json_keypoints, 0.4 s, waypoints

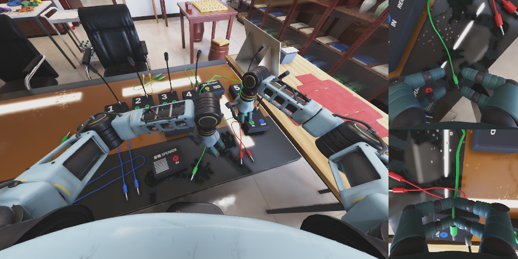R 536 -197 86, 0 1 -100, 93 36 0, 0, tips 19 -4 109, 19 8 109, -19 8 109, -19 -7 109. L 362 -35 120, 7 -5 -100, -62 -79 0, 24, tips 19 20 109, 19 -20 109, -19 -20 109, -19 20 109. Base. Head 2 56. Camera 126 1 581, 56 2 -83, 3 -100 0
{"right": {"points": [536.0, -197.7, 205.7, 526.2, -200.2, 85.7, 544.9, -193.0, 85.7], "thumb": [18.6, -4.4, 108.8], "index": [18.6, 7.5, 108.9], "middle": [-18.6, 7.6, 108.5], "ring": [-18.6, -6.8, 108.6]}, "left": {"points": [353.7, -28.8, 239.3, 348.3, -52.1, 119.7, 375.5, -17.5, 119.8], "thumb": [18.6, 20.3, 109.3], "index": [18.6, -20.0, 109.0], "middle": [-18.6, -20.3, 108.9], "ring": [-18.6, 20.4, 109.3]}, "base": [0.0, 0.0, 0.000], "head": [0.035, 0.971]}

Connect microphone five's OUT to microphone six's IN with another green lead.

{"right": {"points": [555.3, -219.0, 211.0, 547.7, -223.4, 90.9, 564.7, -212.9, 91.1], "thumb": [18.6, 3.3, 102.9], "index": [18.6, -4.4, 100.0], "middle": [-18.6, -2.9, 100.6], "ring": [-18.6, 3.7, 100.6]}, "left": {"points": [357.8, -44.4, 210.9, 345.7, -62.4, 90.8, 370.1, -25.3, 91.0], "thumb": [18.6, 19.7, 109.4], "index": [18.6, -19.3, 109.6], "middle": [-18.6, -19.7, 109.7], "ring": [-18.6, 20.6, 109.3]}, "base": [0.1, 0.0, 0.000]}
